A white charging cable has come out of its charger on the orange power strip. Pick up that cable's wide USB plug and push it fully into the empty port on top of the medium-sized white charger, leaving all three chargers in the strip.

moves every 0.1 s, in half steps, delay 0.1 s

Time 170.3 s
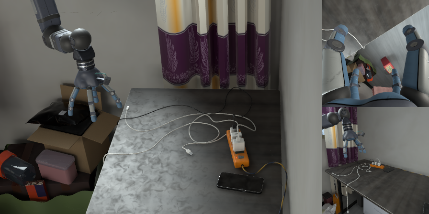C536 R413772629505597476400502491150t500414647i586500647m500586647r414500647e376735696

hold
Ri503500499r497500499
Ri511500495r489500495
Ri517500491r483500491
Ri521500487r479500487
Ri517500489r483500489
Ri512500492r488500492
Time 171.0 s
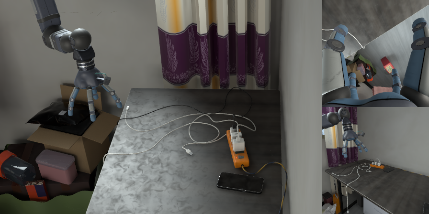C536 R413772629505597476400502491150t500414647i604500637m500586647r396500637e376735696

Ri508500494r492500494
hold
hold
R499498499500490497500t500504500m500496500
R499492496500476492500t500507500m500493500
R500490494499466493500t500510500m500490500
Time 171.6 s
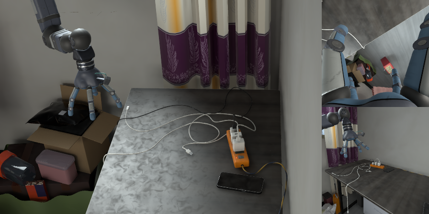C536 R413772628506597476401503488150t500415647i614500629m500585647r386500629e376735696

R503490494494464500500t500510500m500490500
R504490496491464506500t500509500m500490500
R503490497490462507500t500507500m500490500
R501490496490462507500t500505500m500489500
R501490496489464508500t500505500m500489500
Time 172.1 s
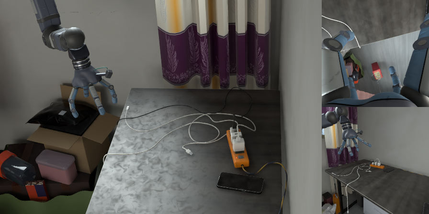C536 R414769627514596475410502457123t500430647i614500629m500569647r386500629e375735697

R503488494489464508500t500506500m500489500
R501490496490464510500t500507500m500489500
R503490494490464510500t500508500m500489500
R503490494489464508500t500508500m500489500
R503488494489462508500t500508500m500488500
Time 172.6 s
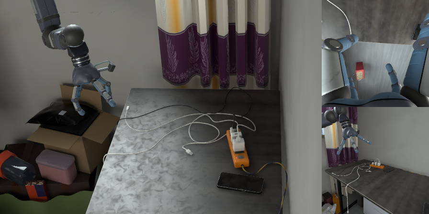C536 R414766626516594471430490430097t500439647i614500629m500553647r386500629e375735697

R503490497490464510500t500508500m500488500
R504490496488464511500t500507500m500488500
R503490494487464510500t500508500m500488500
R501488496487464510500t500510500m500488500
R501488496488466511500t500511500m500488500
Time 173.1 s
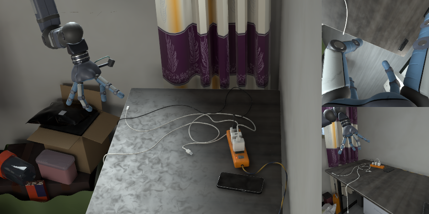C536 R415763624519592466462475411065t500453647i615500629m500534647r386500629e375736698

R501490496488466511500t500511499m500493499
R503488494488466511500t500511499m500493499
R501488496488468511500t500511500
R501488496488468511500t500511500
R500490497488468511500t500501500m500498500
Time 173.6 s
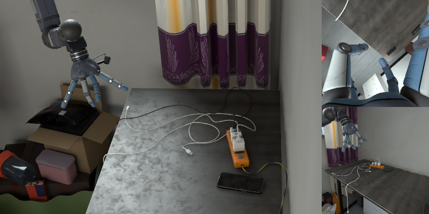C536 R416760623521590462491463407039t500468646i615500629m500524646r386500629e374736698

R503488497488468511500t500511495i498500501m500481492r502500501
R503488497488470511500t500502500i500500499m500499500r500500499
R503486497488470511500t500503501i501500499m500503501r499500499
R500486497490472513500t500500503
R500486497490472513500t500507497i499500501m500491496r501500501
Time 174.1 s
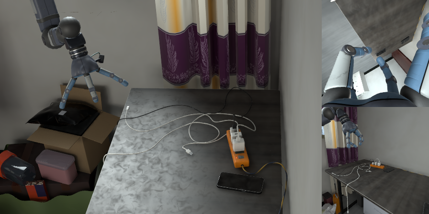C536 R417757622523588459522454414024t500477646i614500629m500517645r386500629e374736699

R500486497490472513500t500517491i494500505m500475486r506500505
R501486499488472511500t500499500i500500501m500503501r500500501
R503486497488472511500
R501488499488472514500
R501486499488474514500
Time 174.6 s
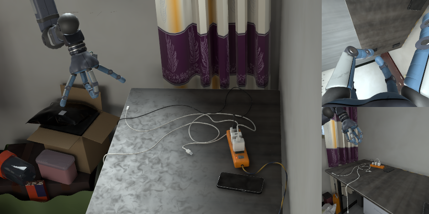C536 R417753622525586456548450428017t500481645i613500631m500514643r387500631e375736698

R501486499488474511500i501500499r499500499
R500486497488474511500
R500486497488472514500
R501486499488472514500
R501486499488474514500
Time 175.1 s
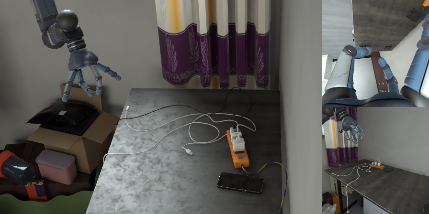C536 R417749621526584453570450449028t500478646i614500629m500522646r386500629e375736698

R501486499488474514500
R500486497488472514500
R501486499488472514500
R501486499487472515500
R501486499486470517500
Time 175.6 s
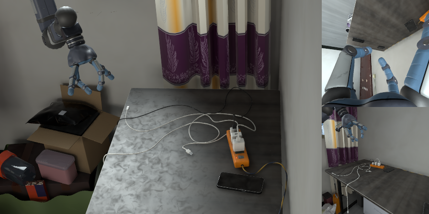C536 R417745621527583451586456474028t500478646i614500629m500522646r386500629e375735697

R500486497487470518500
R501490499490478513500
hold
hold
hold
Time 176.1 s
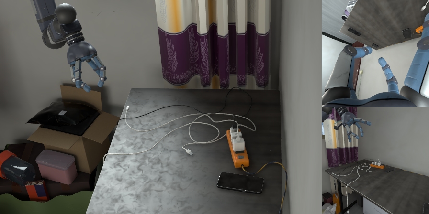C536 R418743620528581448594465497028t500478646i614500629m500522646r386500629e375735697

B500500501
B500497506
B499492516
B498487527
B497482538
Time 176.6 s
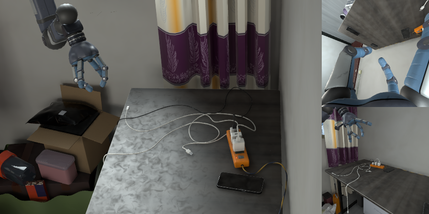C536 R420743620530581449594465500028t500478646i614500629m500522646r386500629e375735696

B497478547
B497474556
B496470563
B496467570
B496464575
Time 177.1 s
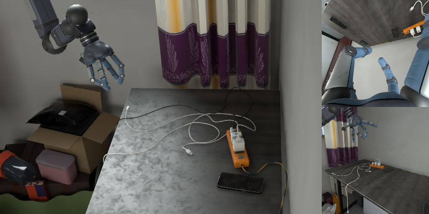C536 R436743621539581456592465518028t500478646i614500629m500522646r386500629e377735687

B497463579
B496462580
B496462581
B496462580
B497463578
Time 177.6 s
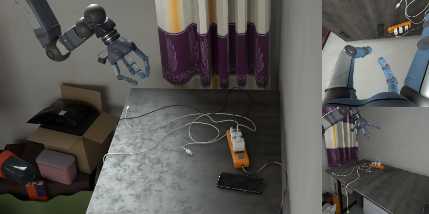C536 R461743628551581471581465546028t500478646i614500629m500522646r386500629e384735671

B497465573
R500500500 B497468568
B496471561
B497475554
B497479545
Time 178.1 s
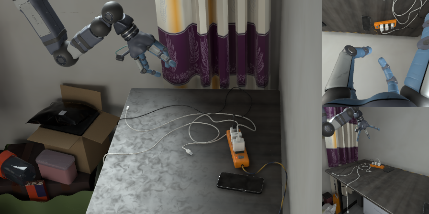C536 R476743638557581483569465563028t500478646i614500629m500522646r386500629e391735663

B498484535
B498489524
B499494514
hold
hold
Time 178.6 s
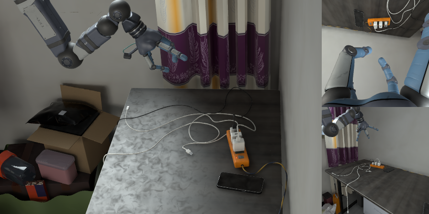C536 R482743643558581489562465570028t500478646i614500629m500522646r386500629e395735660

hold
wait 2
R500504500
R500510500e500510500
R500518500e501520499
R500526500e503528500
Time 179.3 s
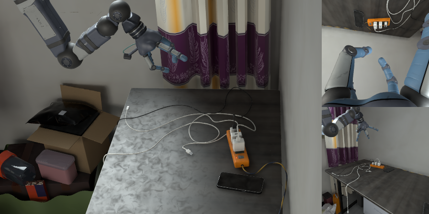C536 R482744643558581489562465570028t500478646i614500629m500522646r386500629e395736660

R500534500e501534499
R500542500e500540500
R500548500e497544500
R500552500e493546501
R500548500e497544500
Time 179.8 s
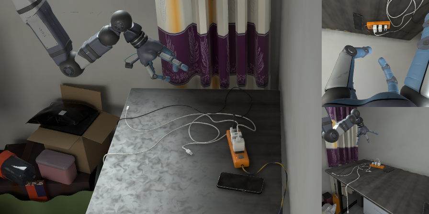C536 R482754643558581489562465570028t500478646i614500629m500522646r386500629e394746660

R500544500e500542500
R500542500e500542500
R500542500e500542500
R500542500e500542500
R500540500e501542499
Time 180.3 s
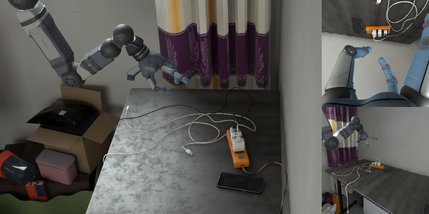C536 R482766643558581489562465570028t500478646i614500629m500522646r386500629e394757660

R500542500e500542500
R500540500e500542500
R500542500e500542500
R500542500e500542500
R500540500e500542500
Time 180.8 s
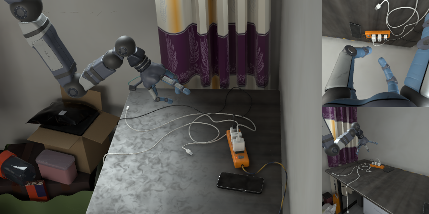C536 R482777643558581489562465570028t500478646i614500629m500522646r386500629e394769660

R500538500e501542499
R500542500e500542500
R500542500e500542500
R500544500e500542500
R500540500e500542500
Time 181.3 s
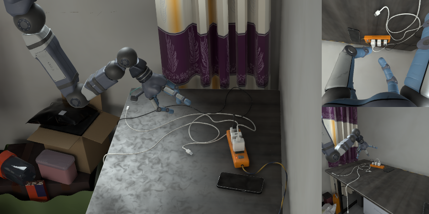C536 R482789643558581489562465570028t500478646i614500629m500522646r386500629e394782660

R500542500e500542500
R500542500e500542500
R500544500e500542500
R500542500e500542500
R500540500e500542500
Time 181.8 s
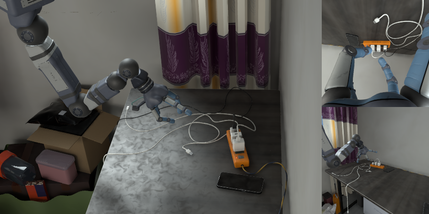C536 R482800643558581489562465570028t500478646i614500629m500522646r386500629e394791660

R500540500e500542500
R500542500e500542500
R500542500e500542500
R500540500e500542500
R500540500e500542500
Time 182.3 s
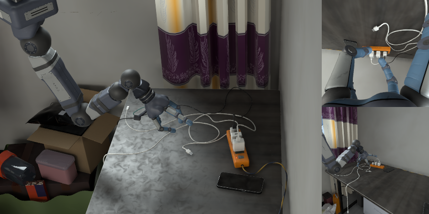C536 R482811643558581489562465570028t500478646i614500629m500522646r386500629e394802660

R500540500e503542500
R500534500e507540499
R500524500e507534499
R500516500e504520499
hold
